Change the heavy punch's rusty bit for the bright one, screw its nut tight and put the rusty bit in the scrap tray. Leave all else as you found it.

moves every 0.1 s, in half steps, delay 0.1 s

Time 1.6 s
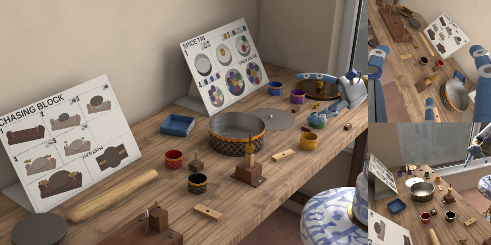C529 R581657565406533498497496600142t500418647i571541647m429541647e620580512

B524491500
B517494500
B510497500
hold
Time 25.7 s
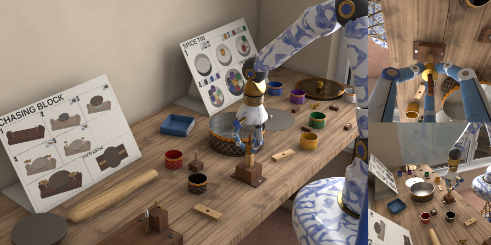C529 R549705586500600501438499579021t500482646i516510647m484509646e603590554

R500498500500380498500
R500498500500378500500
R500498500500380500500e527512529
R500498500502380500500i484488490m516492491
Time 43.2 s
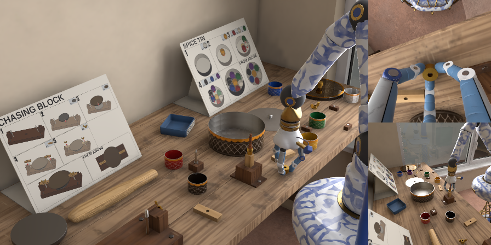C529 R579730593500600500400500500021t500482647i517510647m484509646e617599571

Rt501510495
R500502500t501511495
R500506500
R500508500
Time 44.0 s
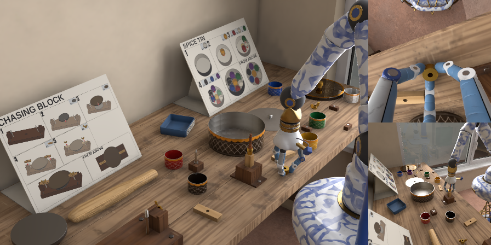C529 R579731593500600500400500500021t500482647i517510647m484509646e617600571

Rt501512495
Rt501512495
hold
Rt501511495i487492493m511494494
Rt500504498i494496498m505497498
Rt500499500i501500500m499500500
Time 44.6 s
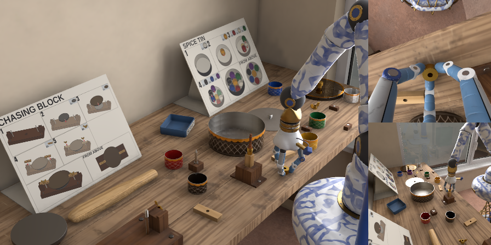C529 R579731593500600500400500500021t500482647i517510647m484509646e617600571

Rm499500500
Rt500499500i502501500m499501500
Rt500498500i502501500m498501500
Rt500495500i504502500m496502500
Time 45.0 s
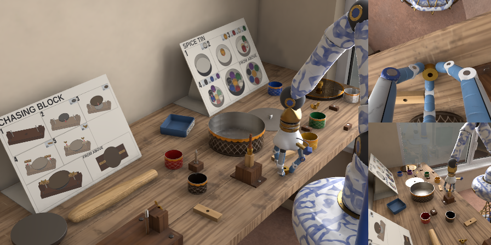C529 R579731593500600500400500500025t500480647i518511647m482510647e617600571

Rt500494500i504502500
Rt500494500i504502500m498501500
Ri503502500
Rt500497500
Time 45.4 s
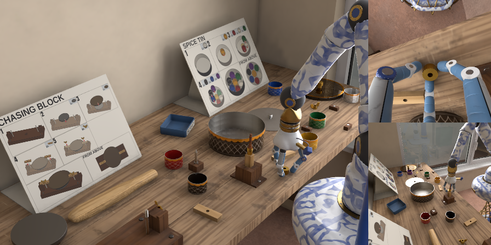C529 R579731593500600500400500500035t500474646i523513647m479512647e617600571

hold
R500498500i501500500
R500478500t500504499i495497498m505497498
R500450500502502500500t500509497i489493495m511494495
R492426497506508503500t500500501i499500500m499501500
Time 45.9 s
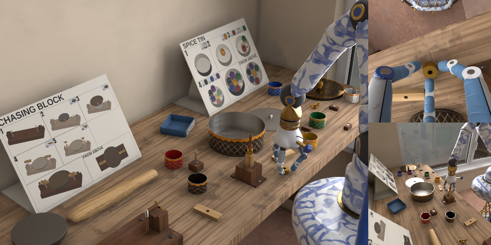C529 R579726593500600500400500501027t500477645i519511645m483509645e618597567

R479412494507518507500t500499501
R469406493510528512500i505503503
R461404489512532514500
R460404487513534517500
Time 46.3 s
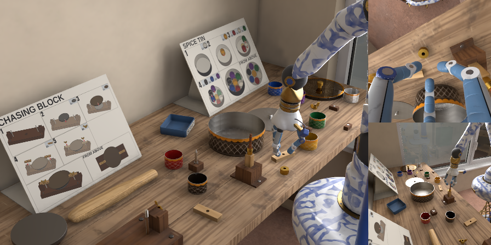C529 R574709592494600507401493515032t500476646i521512646m480512646e620589554

R457406489513536517500
R451414490508542512500
R442426486499548508500
R431448486484556501500
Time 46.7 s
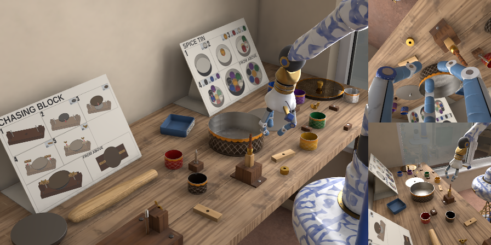C529 R563689589490598518413483546033t500476646i521512647m479512646e613580528

R427470487471562493500
R438496493471554491500
R456516495479538494500
R475532494488520498500
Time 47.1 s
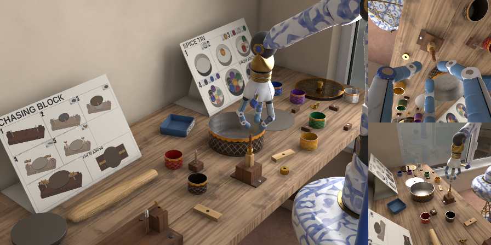C529 R551686586499600502436498576033t500476646i521512647m479512646e611585546

R490544498496508499500e492520545
R496548499
R498544500
R500528500
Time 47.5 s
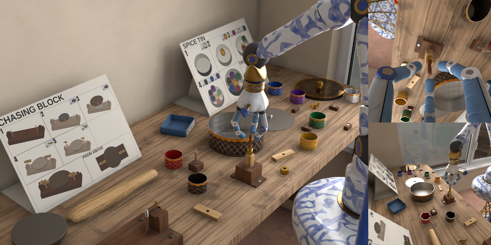C529 R549695586500600500438500579033t500476646i521512647m479512646e610588553

hold
hold
hold
R500500502t500501500i498499500m501499500
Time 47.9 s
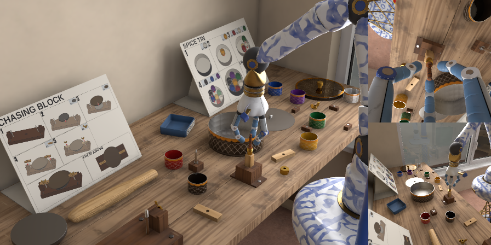C529 R549697586500600501438499579033t500476646i521512647m479512646e609589555

R499500504t500505500i495497500m504498500
hold
R500498502t500505500i495497500m504498500
Rt500505500i495497500m504498500
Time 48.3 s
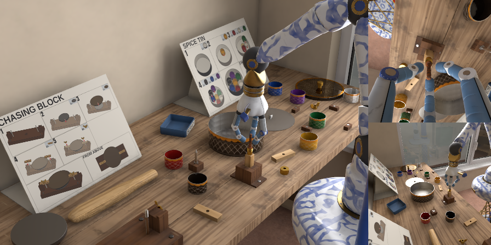C529 R549697586500600501438499579023t500481646i517510647m483510646e609589555

Rt500504500i495497500m504498500
Rt500505500i495497499m504497500
R500500500t500504500i495497499m504497500
Rt500504500i495497500m504497500
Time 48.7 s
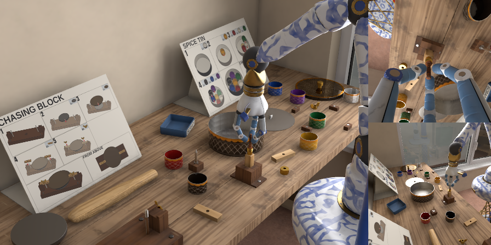C529 R549697586500600501438499579012t500487646i511506646m487508647e609589555

Rt500505500m504498500
Rt500505500i496498500m504498500
Rt500499500i499499500m504498500
Rt500502499i496497498m503498498
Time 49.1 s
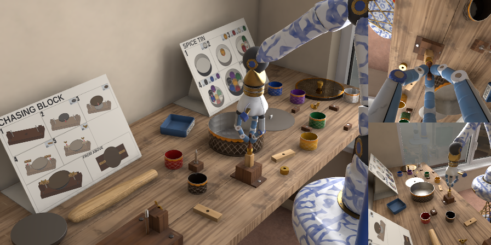C529 R549697586500600501438499579005t500490647i508505647m490506647e609589555

Rt500506497i492495495m507496496
Rt500508496i490495494m507496495
Rt500506497i493496496m506497496
R500496500t500507496i492495495m507495495
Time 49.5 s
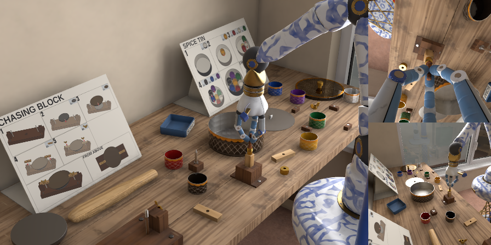C529 R549697586500600501438499579004t500490646i507504647m491506646e609589555

R500480500t500507496i491494494m509494494
R500462500t500508496i490494494
R500448500m510494494
R497444508500502500500i490494494
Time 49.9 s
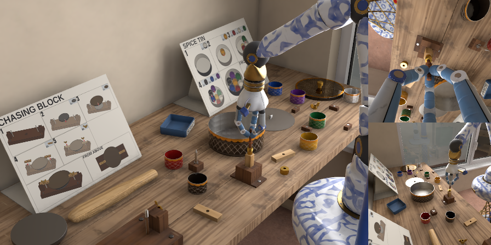C529 R549690586500600501438499579003t500490646i507504646m491505646e610587551

R475462536505514507500t500509495i489494493m510493494
R454486569509528516500t500510495i488493492m512493493
R442504589513534520500i487493492m512492493
R439510593515536521500e481528550
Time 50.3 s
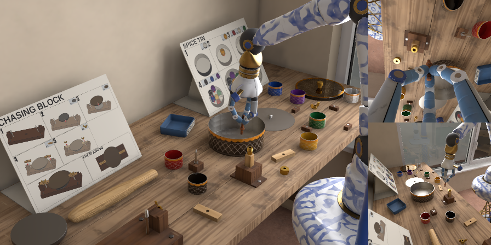C529 R540686599491599507453490587003t500490646i507504646m491505646e608589555

R440512591516536523500
R437514593516536523500
R438514591516536523500
R438518591518536523500
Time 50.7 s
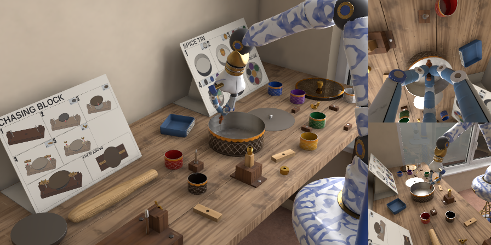C529 R527688618480596521480475595003t500490646i507504646m491505646e601596564

R440526591517536529500
R440534587515534533500
R442540588514532535500
R443542586514530537500e456548531
